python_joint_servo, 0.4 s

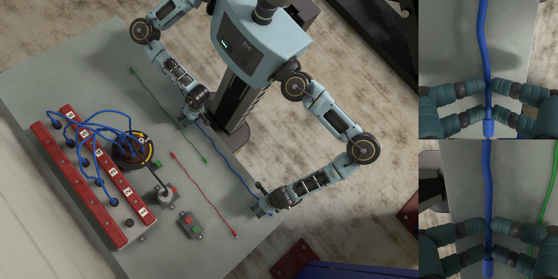R joints 56 16 -98 109 53 -86 97, 277 22 10, 0 0 -100, 100 1 0, 3, tips 18 -9 109, 19 10 109, -19 10 108, -19 -10 108. L joints 46 100 -89 109 82 -47 12, 278 493 9, 0 0 -100, -100 1 0, 3, tips 19 9 109, 19 -11 109, -19 -10 108, -19 11 109. Torso joints 758. Base. Camera 721 334 1263, -33 -14 -93, -76 63 17
right.servo_j([0.971, 0.274, -1.709, 1.909, 0.922, -1.497, 1.687])
right.gripper.move(0.003)
right.move_thumb(0.018, -0.009, 0.109)
right.move_index(0.019, 0.010, 0.109)
right.move_middle(-0.019, 0.010, 0.108)
right.move_ring(-0.019, -0.010, 0.108)
left.servo_j([0.797, 1.752, -1.556, 1.908, 1.423, -0.821, 0.208])
left.gripper.move(0.003)
left.move_thumb(0.019, 0.009, 0.109)
left.move_index(0.019, -0.011, 0.109)
left.move_middle(-0.019, -0.010, 0.108)
left.move_ring(-0.019, 0.011, 0.109)
torso.move(0.758)
base.move(0.000, 0.000, 0.000)

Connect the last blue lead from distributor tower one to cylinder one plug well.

right.servo_j([0.994, 0.277, -1.689, 1.943, 0.952, -1.530, 1.701])
right.gripper.move(0.000)
right.move_thumb(0.018, -0.005, 0.105)
right.move_index(0.019, 0.004, 0.104)
right.move_middle(-0.019, 0.004, 0.104)
right.move_ring(-0.019, -0.004, 0.104)
left.servo_j([0.810, 1.791, -1.532, 1.940, 1.446, -0.856, 0.191])
left.gripper.move(0.000)
left.move_thumb(0.019, 0.005, 0.106)
left.move_index(0.019, -0.003, 0.104)
left.move_middle(-0.019, -0.005, 0.104)
left.move_ring(-0.019, 0.004, 0.104)
